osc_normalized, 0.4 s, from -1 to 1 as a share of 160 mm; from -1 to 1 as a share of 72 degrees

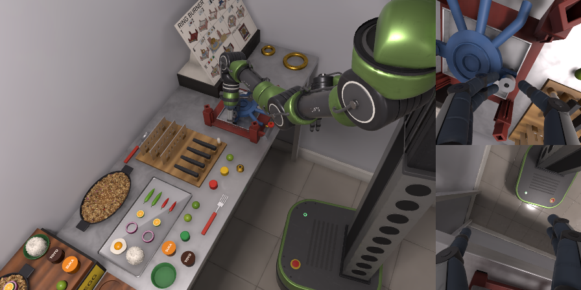R 215 -283 867, 1 0 -100, -35 94 -1, 126, tips 0 -74 145, 12 73 147, -12 73 146. L 505 -152 940, 2 -16 -99, -7 98 -16, 32, tips 0 25 145, 12 -24 146, -12 -23 147. Base. Camera 180 736 2011, 25 -54 -80, -95 -31 -9

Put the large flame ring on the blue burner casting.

[0.000, 0.000, 0.000, 0.000, 0.000, 0.000, -1.00, 0.000, 0.000, 0.000, 0.000, 0.000, 0.000, 0.000, 0.000, 0.000, -0.019, -0.012, 0.003, -0.003, 0.000, 0.664, 0.50, 0.000, 0.000, 0.000, 0.000, 0.000, 0.000, 0.000, 0.000, 0.000, 0.000, 0.000, 0.000]
